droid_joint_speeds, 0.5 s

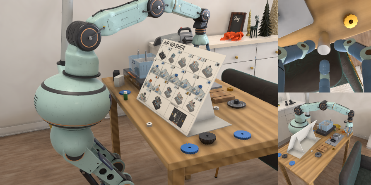R joints -17 61 39 -3 72 -21, 645 201 77, 0 0 -100, 78 62 0, 35, tips 0 -26 146, 22 13 147, -22 13 147. Torso joints 259. Base. Camera -198 -1307 496, 28 90 -34, 95 -31 -4

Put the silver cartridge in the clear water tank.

[0.00, 0.02, 0.01, 0.00, -0.02, 0.00, 0.75, 0.000, 0.000, 0.000, 0.000, 0.000, 0.000, 0.000, 0.000, 0.000, 0.000, 0.000, 0.000, 0.000]
